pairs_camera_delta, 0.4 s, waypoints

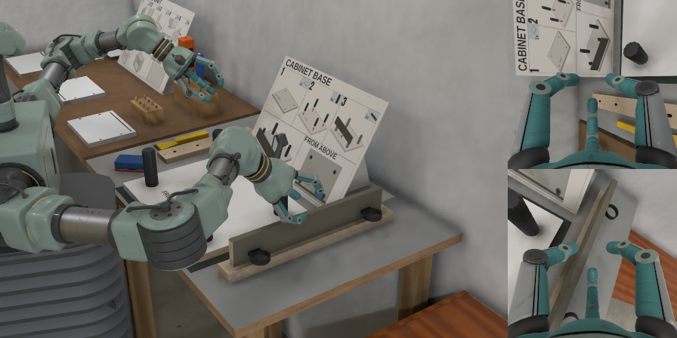R 107 69 1437, 62 44 65, 52 38 -76, 50, tips 0 -33 147, 28 16 146, -28 17 147. L -112 -212 1810, 77 62 17, -46 72 -52, 45, tips 0 31 147, 26 -16 146, -27 -15 146. Base. Camera 858, -3 -88 -47

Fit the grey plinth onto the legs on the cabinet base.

R: position x=+18 y=+36 z=+31 rotation rx=+0.4 ry=-0.4 rz=-0.2 grip=-1 thumb thumb_x=+0 thumb_y=+2 thumb_z=+0 index index_x=-1 index_y=+0 index_z=+0 middle middle_x=+2 middle_y=-1 middle_z=+0 | L: position x=+0 y=+0 z=+0 grip=-1 thumb thumb_x=+0 thumb_y=+0 thumb_z=+0 index index_x=+0 index_y=+0 index_z=+0 middle middle_x=+0 middle_y=+0 middle_z=+0 | base forward=+0 left=+0 turn_left=+0.0
